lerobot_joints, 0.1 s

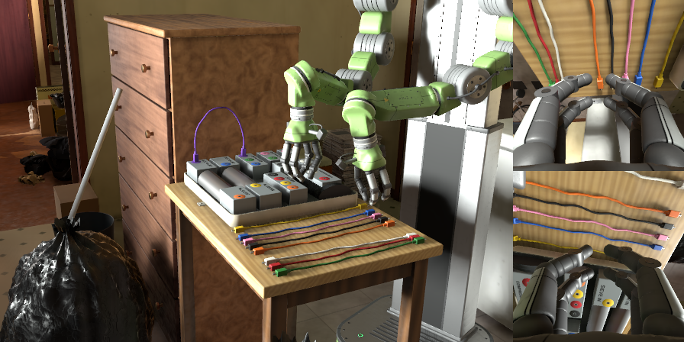R joints -10 -4 46 65 54 -137 70, 508 -113 157, 0 4 -100, 99 -13 0, 14, tips 19 -15 147, 18 15 147, -18 14 147, -18 -15 146. L joints -30 -23 76 34 45 -127 137, 373 32 96, -21 12 -97, -46 -89 -1, 17, tips 19 16 146, 18 -16 147, -18 -16 146, -18 16 147. Torso joints 811. Base. Camera 1609 808 636, -67 -67 -31, -70 71 0
{"right_j1.pos": -10.1, "right_j2.pos": -3.6, "right_j3.pos": 46.5, "right_j4.pos": 64.8, "right_j5.pos": 53.7, "right_j6.pos": -136.7, "right_j7.pos": 69.9, "right_grip.pos": 11, "right_thumb_x.pos": 18.7, "right_thumb_y.pos": -14.8, "right_thumb_z.pos": 146.6, "right_index_x.pos": 18.4, "right_index_y.pos": 15.0, "right_index_z.pos": 146.6, "right_middle_x.pos": -18.4, "right_middle_y.pos": 14.5, "right_middle_z.pos": 146.7, "right_ring_x.pos": -18.4, "right_ring_y.pos": -14.8, "right_ring_z.pos": 146.4, "left_j1.pos": -29.6, "left_j2.pos": -22.7, "left_j3.pos": 75.9, "left_j4.pos": 34.3, "left_j5.pos": 44.8, "left_j6.pos": -126.6, "left_j7.pos": 136.8, "left_grip.pos": 13, "left_thumb_x.pos": 18.7, "left_thumb_y.pos": 16.4, "left_thumb_z.pos": 146.2, "left_index_x.pos": 18.4, "left_index_y.pos": -16.3, "left_index_z.pos": 146.6, "left_middle_x.pos": -18.4, "left_middle_y.pos": -15.6, "left_middle_z.pos": 146.2, "left_ring_x.pos": -18.4, "left_ring_y.pos": 15.6, "left_ring_z.pos": 146.7, "t1.pos": 810.8, "forward.pos": 0.0, "left.pos": 0.0, "turn_left.pos": 0.0}

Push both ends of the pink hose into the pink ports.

{"right_j1.pos": -6.5, "right_j2.pos": 2.7, "right_j3.pos": 43.7, "right_j4.pos": 61.0, "right_j5.pos": 54.7, "right_j6.pos": -136.5, "right_j7.pos": 61.1, "right_grip.pos": 11, "right_thumb_x.pos": 18.7, "right_thumb_y.pos": -14.8, "right_thumb_z.pos": 146.6, "right_index_x.pos": 18.4, "right_index_y.pos": 15.4, "right_index_z.pos": 147.0, "right_middle_x.pos": -18.4, "right_middle_y.pos": 14.8, "right_middle_z.pos": 146.8, "right_ring_x.pos": -18.4, "right_ring_y.pos": -15.1, "right_ring_z.pos": 146.5, "left_j1.pos": -34.2, "left_j2.pos": -21.6, "left_j3.pos": 77.1, "left_j4.pos": 25.8, "left_j5.pos": 50.6, "left_j6.pos": -128.3, "left_j7.pos": 148.6, "left_grip.pos": 13, "left_thumb_x.pos": 18.8, "left_thumb_y.pos": 16.7, "left_thumb_z.pos": 146.5, "left_index_x.pos": 18.4, "left_index_y.pos": -16.8, "left_index_z.pos": 146.0, "left_middle_x.pos": -18.4, "left_middle_y.pos": -15.9, "left_middle_z.pos": 146.3, "left_ring_x.pos": -18.4, "left_ring_y.pos": 16.3, "left_ring_z.pos": 146.6, "t1.pos": 810.8, "forward.pos": 0.0, "left.pos": -0.2, "turn_left.pos": 0.0}
